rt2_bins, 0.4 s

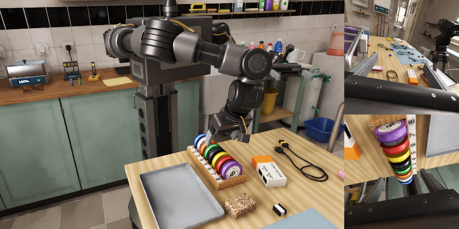R 510 -105 126, -47 10 -88, -21 -98 0, 88. L 505 267 270, 81 -58 -7, -58 -81 2, 110. Base. Camera 984 -585 509, -78 48 -40, 54 84 -3

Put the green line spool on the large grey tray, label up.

0 123 129 117 128 128 128 51 128 128 128 128 128 128 0 128 128 128
